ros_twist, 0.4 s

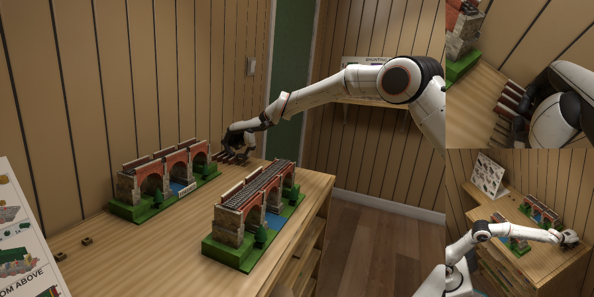R 870 -34 27, 19 7 -98, 92 33 20, 0, tips 24 51 155, 26 82 157, 9 62 105, -14 57 93, -30 56 85. Base. Camera 72 667 417, 74 -59 -32, -62 -79 2

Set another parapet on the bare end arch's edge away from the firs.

twist: {linear: {x: 0.001, y: 0.000, z: -0.003}, angular: {x: 0.00, y: 0.00, z: 0.00}}
gripper: {position: 0.000}
thumb: {thumb_x: 0.000, thumb_y: 0.000, thumb_z: 0.000}
index: {index_x: 0.003, index_y: 0.000, index_z: 0.000}
middle: {middle_x: -0.002, middle_y: 0.001, middle_z: 0.000}
ring: {ring_x: 0.000, ring_y: 0.000, ring_z: 0.000}
little: {little_x: 0.000, little_y: 0.000, little_z: 0.000}
cmd_vel: {linear: {x: 0.000, y: 0.000}, angular: {z: 0.000}}
